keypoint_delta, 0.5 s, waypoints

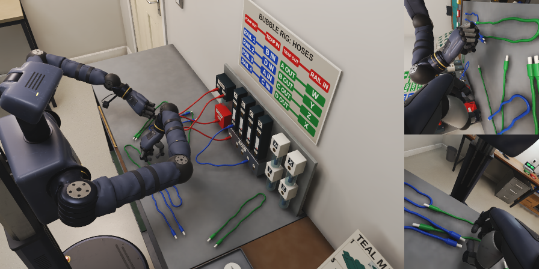R -199 1117 965, 9 99 -11, -91 4 -42, 8, tips 17 31 106, 18 63 108, 7 44 74, -10 40 66, -21 39 59. L -213 1042 1167, 66 68 31, -43 0 90, 12, tips 15 -28 124, 15 -66 125, 7 -44 74, -10 -40 66, -21 -39 59. Base. Camera 1157, 0 71 71, 100 0 0

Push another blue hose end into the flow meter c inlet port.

R493532471516496522525501525t501500500i501500500m500500501r500500500l500501499 L500500499499500504502500496t500500500i500500500m500500498r500500500l500500500 B500500500
